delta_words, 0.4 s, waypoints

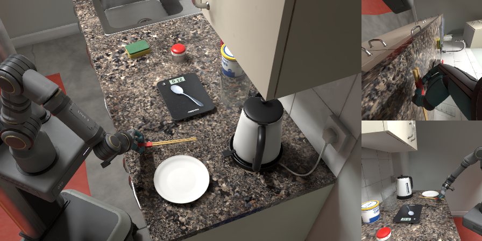R -164 1025 764, 59 80 9, -15 0 99, 6, tips 15 25 91, 15 51 92, 5 38 53. Camera 1055, -3 76 65, 100 4 0

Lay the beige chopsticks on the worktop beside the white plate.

R left 5 down 22 away 2 ccw 12 tipleft 1 close 6t500503499i501496498m500499501
